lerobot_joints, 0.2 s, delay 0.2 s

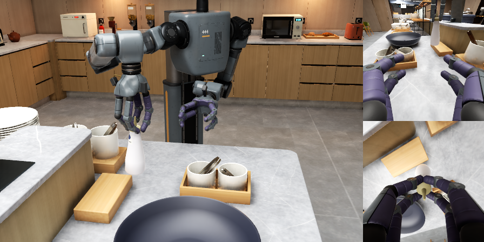R joints 23 78 -2 75 -108 106 55, 534 -650 250, 0 -2 -100, -34 94 -2, 0, tips 23 -7 174, 22 9 173, -22 15 177, -22 -13 174. L joints -16 -2 -60 116 -8 -32 82, 420 -325 157, 52 -82 -22, -85 -53 0, 92, tips 22 56 176, 22 -55 176, -22 -55 176, -22 55 176. Torso joints 700. Camera 1478 -1106 666, -77 52 -36, 57 82 -2
{"right_j1.pos": 22.8, "right_j2.pos": 77.9, "right_j3.pos": -2.4, "right_j4.pos": 75.0, "right_j5.pos": -107.7, "right_j6.pos": 106.4, "right_j7.pos": 55.1, "right_grip.pos": 0, "right_thumb_x.pos": 22.5, "right_thumb_y.pos": -7.5, "right_thumb_z.pos": 174.0, "right_index_x.pos": 22.1, "right_index_y.pos": 8.7, "right_index_z.pos": 172.7, "right_middle_x.pos": -22.1, "right_middle_y.pos": 14.9, "right_middle_z.pos": 176.8, "right_ring_x.pos": -22.1, "right_ring_y.pos": -12.9, "right_ring_z.pos": 173.7, "left_j1.pos": -15.8, "left_j2.pos": -2.2, "left_j3.pos": -59.9, "left_j4.pos": 115.8, "left_j5.pos": -8.0, "left_j6.pos": -32.0, "left_j7.pos": 82.5, "left_grip.pos": 61, "left_thumb_x.pos": 22.1, "left_thumb_y.pos": 56.2, "left_thumb_z.pos": 176.2, "left_index_x.pos": 22.1, "left_index_y.pos": -55.3, "left_index_z.pos": 176.1, "left_middle_x.pos": -22.1, "left_middle_y.pos": -55.1, "left_middle_z.pos": 176.1, "left_ring_x.pos": -22.1, "left_ring_y.pos": 55.2, "left_ring_z.pos": 176.2, "t1.pos": 700.4}

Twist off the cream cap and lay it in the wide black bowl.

{"right_j1.pos": 14.0, "right_j2.pos": 93.4, "right_j3.pos": -9.8, "right_j4.pos": 86.5, "right_j5.pos": -87.3, "right_j6.pos": 94.5, "right_j7.pos": 87.6, "right_grip.pos": 0, "right_thumb_x.pos": 21.5, "right_thumb_y.pos": 1.9, "right_thumb_z.pos": 169.3, "right_index_x.pos": 22.1, "right_index_y.pos": -4.9, "right_index_z.pos": 166.2, "right_middle_x.pos": -21.6, "right_middle_y.pos": 1.0, "right_middle_z.pos": 171.2, "right_ring_x.pos": -21.1, "right_ring_y.pos": 2.9, "right_ring_z.pos": 166.8, "left_j1.pos": -15.7, "left_j2.pos": -2.2, "left_j3.pos": -59.9, "left_j4.pos": 115.6, "left_j5.pos": -8.0, "left_j6.pos": -32.0, "left_j7.pos": 82.5, "left_grip.pos": 61, "left_thumb_x.pos": 22.1, "left_thumb_y.pos": 56.0, "left_thumb_z.pos": 176.2, "left_index_x.pos": 22.1, "left_index_y.pos": -55.6, "left_index_z.pos": 176.1, "left_middle_x.pos": -22.1, "left_middle_y.pos": -55.4, "left_middle_z.pos": 176.1, "left_ring_x.pos": -22.1, "left_ring_y.pos": 55.5, "left_ring_z.pos": 176.2, "t1.pos": 701.1}
